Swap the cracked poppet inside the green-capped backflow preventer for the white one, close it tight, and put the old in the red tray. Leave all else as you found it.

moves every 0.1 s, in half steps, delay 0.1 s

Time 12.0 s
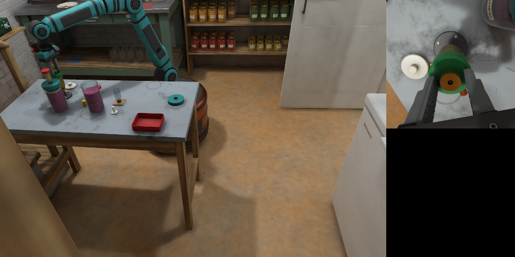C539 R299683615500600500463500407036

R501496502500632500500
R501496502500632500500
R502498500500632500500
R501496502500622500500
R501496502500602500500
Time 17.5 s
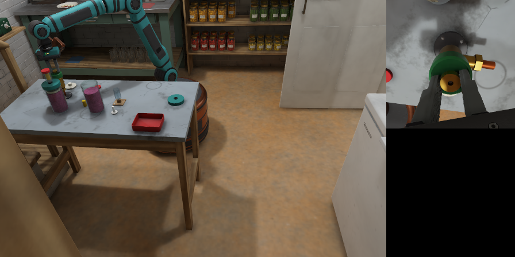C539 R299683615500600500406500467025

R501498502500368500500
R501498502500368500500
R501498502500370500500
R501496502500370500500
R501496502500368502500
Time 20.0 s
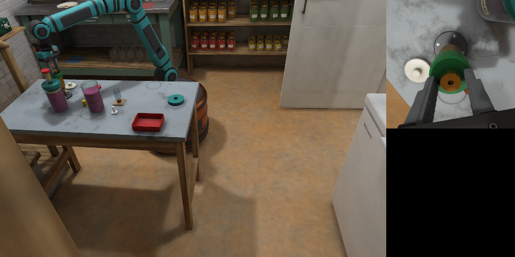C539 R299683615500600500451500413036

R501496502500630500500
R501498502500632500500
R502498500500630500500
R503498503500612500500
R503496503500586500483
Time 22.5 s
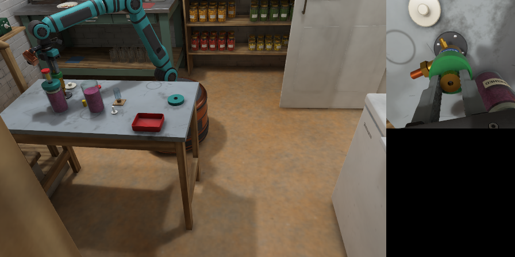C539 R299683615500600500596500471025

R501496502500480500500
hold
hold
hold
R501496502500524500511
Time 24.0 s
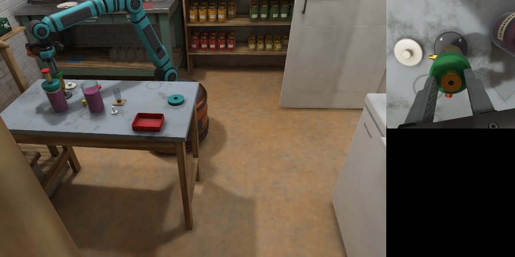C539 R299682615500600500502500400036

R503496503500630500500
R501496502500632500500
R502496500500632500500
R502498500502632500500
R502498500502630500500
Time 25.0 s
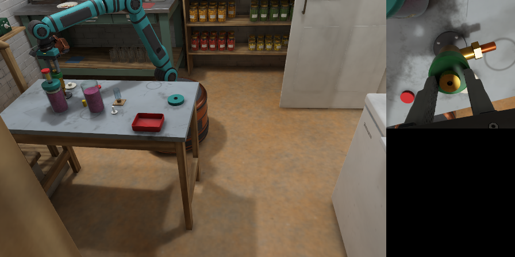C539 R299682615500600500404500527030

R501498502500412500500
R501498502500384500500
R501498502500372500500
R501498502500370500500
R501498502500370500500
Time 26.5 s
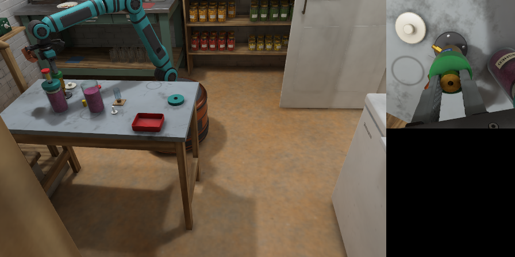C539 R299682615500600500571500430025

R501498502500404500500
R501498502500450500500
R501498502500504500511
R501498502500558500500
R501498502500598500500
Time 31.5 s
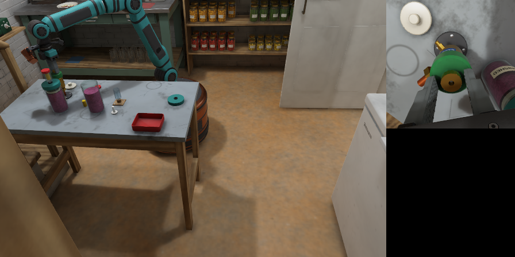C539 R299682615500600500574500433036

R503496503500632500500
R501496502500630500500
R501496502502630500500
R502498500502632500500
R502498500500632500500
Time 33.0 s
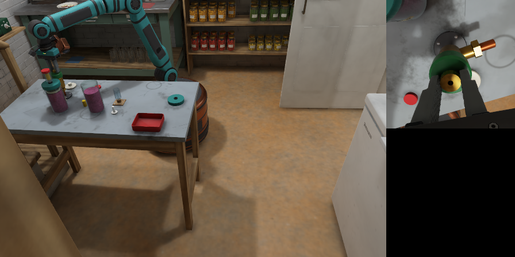C539 R299682615500600500404500527025

R501498502500384500500
R501498502500372500500
R501498502500370500500
R501498502500370500500
R501498502500368500500
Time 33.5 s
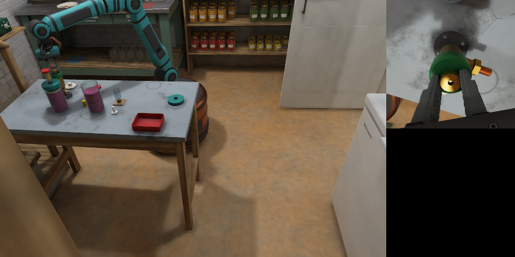C539 R299682615500600500414500448025

R501498502500368500500
R501498502500368500500
R501498502500368500500
R501498502500368500500
R501498502500370500500
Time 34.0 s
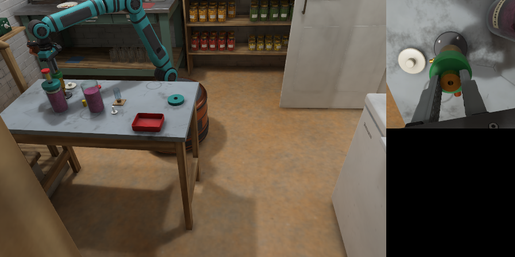C539 R299682615500600500499500400025

R501498502500370500500
R501498502500368500500
R501498502500368500500
R501498502500382500500
R501498502500404500500
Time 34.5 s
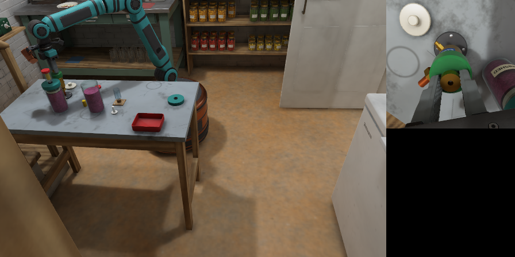C539 R299682615500600500584500446025

R501498502500450500500
R501498502500504500511
R501498502500558500500
R501498502500598500500
R501496502500620502500
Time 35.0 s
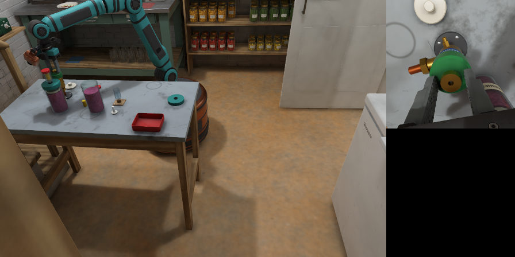C539 R299682615500600500596500471036

R501496502500630502500
R501496502500630502500
R504496501500632500500
R504496501500632500500
R504498501500632500500
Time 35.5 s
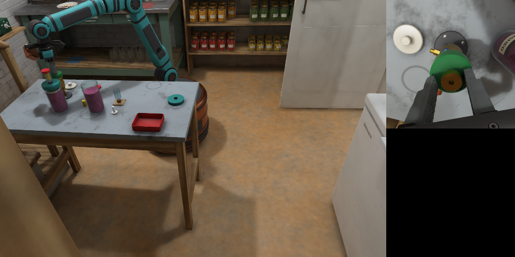C539 R299682615500600500530500405036

R501498502500630500500
R501498502500630500500
R501496502500630500500
R502496500502632500500
R502496500500632498500
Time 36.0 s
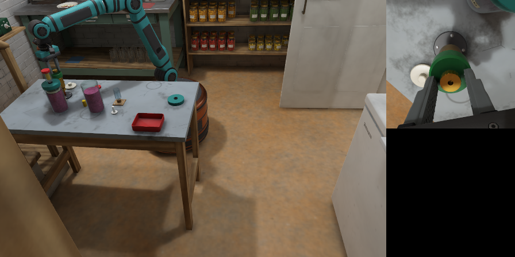C539 R299682615500600500435500424036

R502498500500632498500
R501498502500628500500
R501496502500612500500
R501496502500586500464
R501496502500534500500
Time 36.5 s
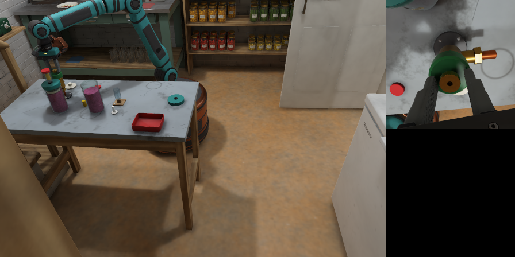C539 R299682615500600500401500512036

R501496502500480500500
R501496502500428500500
R501496502500392500500
R501496502500374500500
R501496502500370500500
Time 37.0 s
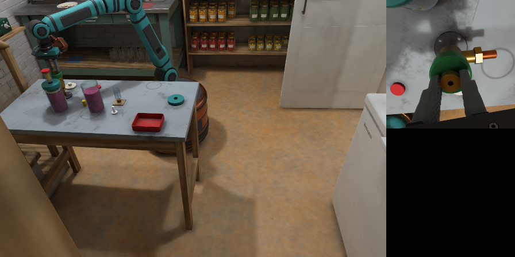C539 R299682615500600500400500494025

R501496502500370500500
R501496502500368500500
R501496502500368500500
R501496502500368500500
R501496502500370500500
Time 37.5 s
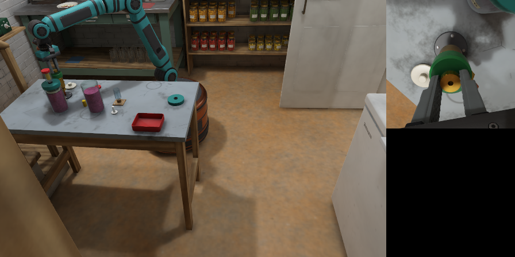C539 R299682615500600500452500412025

R501496502500368500500
R501496502500368500500
R501496502500368500500
R501494502500370500500
R501494502498370500500
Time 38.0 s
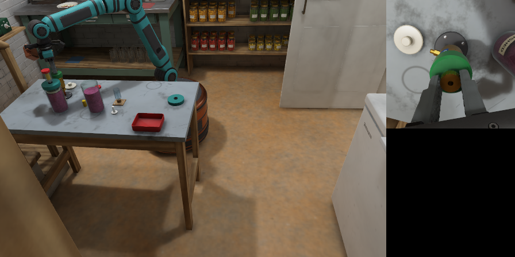C539 R299682615500600501549500413025

R501494502498376500500
R501494502498394500500
R501494502500422500500
R501494502500456500500
R501496502500480500500
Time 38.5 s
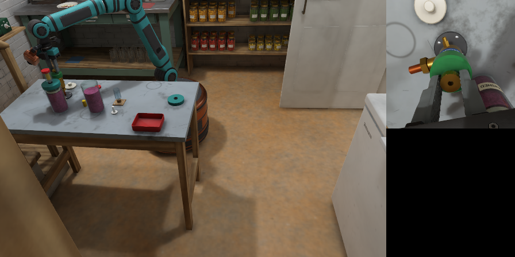C539 R299681615500600500598500481025

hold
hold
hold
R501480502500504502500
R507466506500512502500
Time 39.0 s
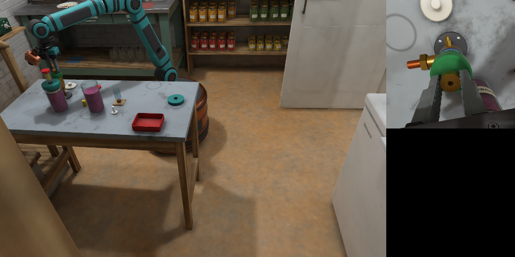C539 R299681615500600500600500490025

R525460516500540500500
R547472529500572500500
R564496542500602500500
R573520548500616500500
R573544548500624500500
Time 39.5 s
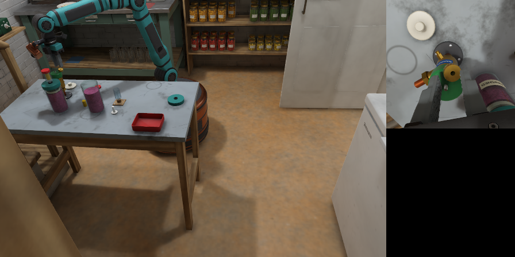C539 R307677620500600500584500446023

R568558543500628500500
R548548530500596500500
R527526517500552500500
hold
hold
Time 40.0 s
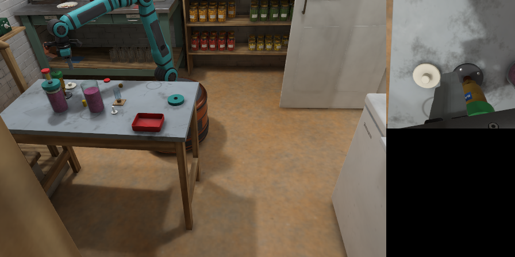C539 R317686627500600500529500404000

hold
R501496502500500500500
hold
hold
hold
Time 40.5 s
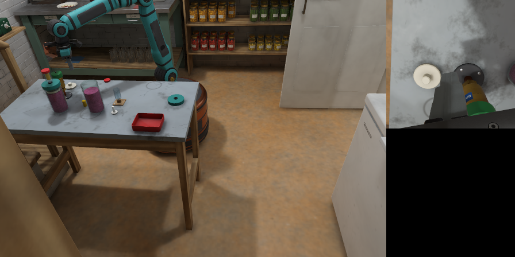C539 R317686627500600500528500404000

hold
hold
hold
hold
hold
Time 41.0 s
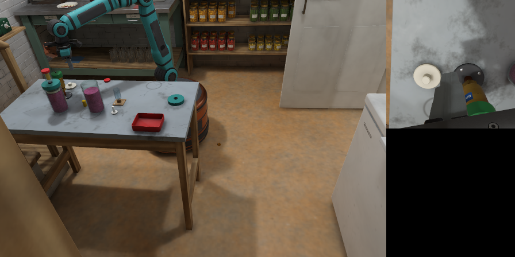C539 R317686627500600500528500404000

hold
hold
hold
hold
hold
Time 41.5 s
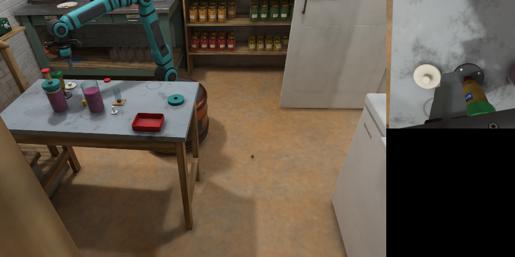C539 R317686627500600500528500404000

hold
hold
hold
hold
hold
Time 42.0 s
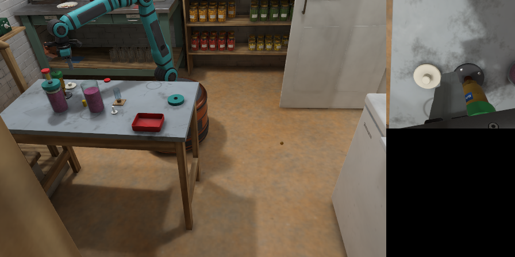C539 R317686627500600500528500404000

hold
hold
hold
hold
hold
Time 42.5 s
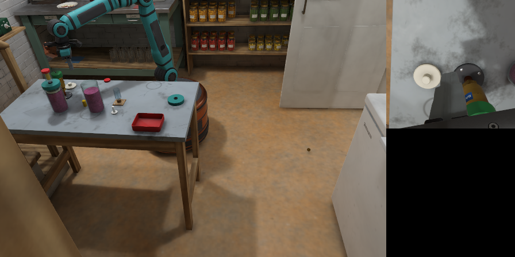C539 R317686627500600500528500404000

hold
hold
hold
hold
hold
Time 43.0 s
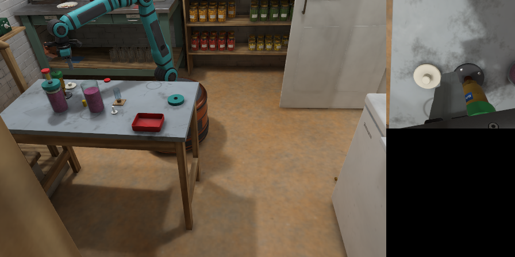C539 R317686627500600500528500404000

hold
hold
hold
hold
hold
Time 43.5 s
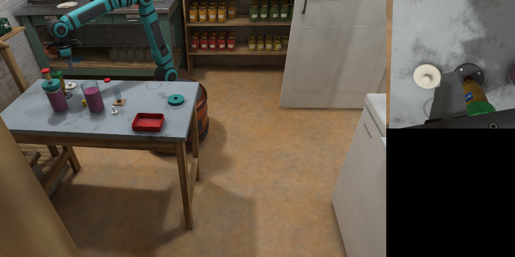C539 R317686627500600500528500404000

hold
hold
R521508515500488500540
R542518530500472500540
R572532552500446500540
R593544567500426500540
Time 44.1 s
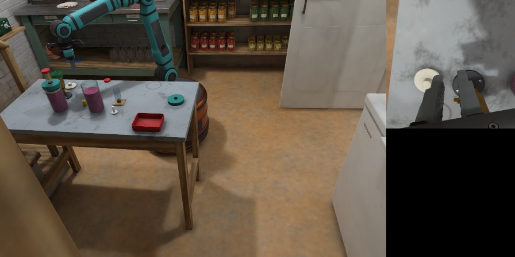C539 R321689630500600500538500407030

R609556579500412500522
R614562582500406500500
R608564581500408500500
R600564573500414500500
R575558557500432500500
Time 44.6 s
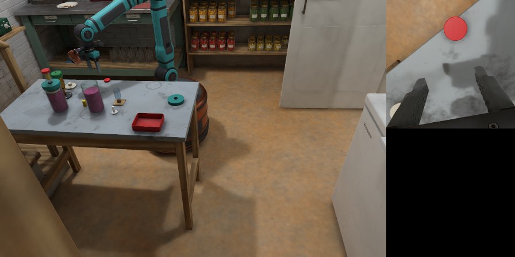C539 R344702647500600500587500451062

R551546537500452500500
R526528519
hold
R503500505499498498500
hold
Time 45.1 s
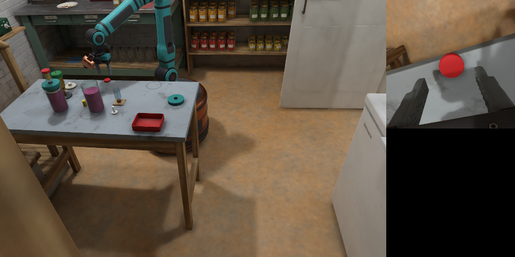C539 R353710653500600500597500477062

R500498502500500500500
R502498500
hold
R501500502
R503522503
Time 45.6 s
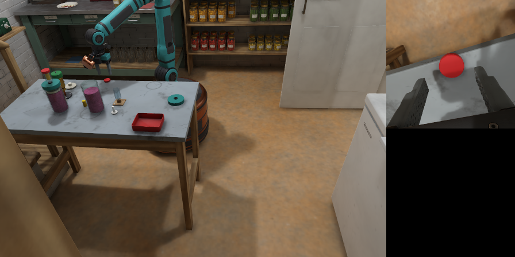C539 R353710653500600500597500477062

R505546503
R506558501
R503554503
R501534502
R501516502500500500474
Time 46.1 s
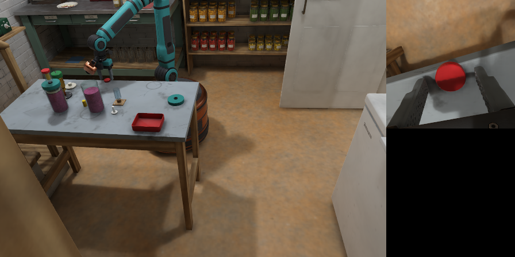C539 R354720654500600500597500477062

hold
hold
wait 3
R500480498
R494464488
R479454458
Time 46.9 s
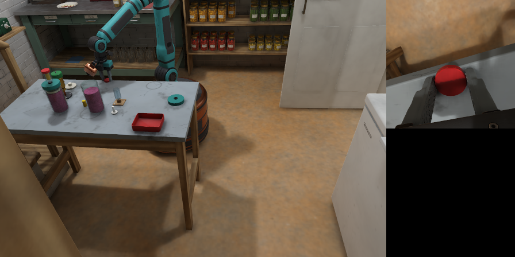C539 R353721654500600500597500477040

R463464428
R454488407
R454514407
R468534435
R483538465
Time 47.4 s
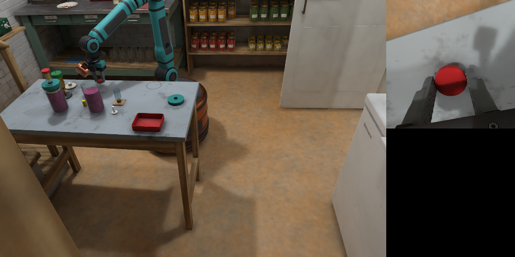C539 R346716639500600501597500477040

R496526489
hold
hold
hold
R501498502498500500523
